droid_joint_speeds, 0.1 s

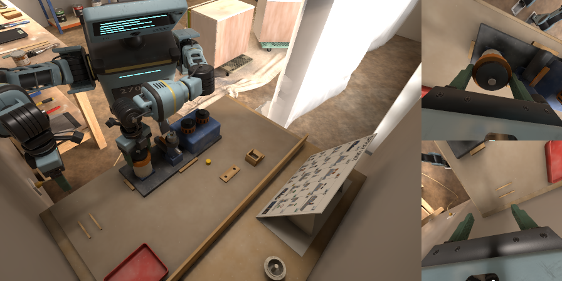R joints 146 42 -105 75 -71 99 111, 577 -315 234, 1 0 -100, 98 20 0, 83. L joints 129 -6 -90 68 100 -93 -75, 503 -94 139, 0 1 -100, -52 85 1, 77. Torso joints 395. Base. Camera 1095 -101 835, -61 30 -74, 39 92 5

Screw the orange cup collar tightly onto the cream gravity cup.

[0.00, 0.00, 0.00, 0.00, 0.00, 0.00, 0.00, 0.24, -0.12, 0.02, 0.18, 0.02, -0.19, -0.12, -2.01, 0.33, 0.001, 0.000, 0.000, 0.00]
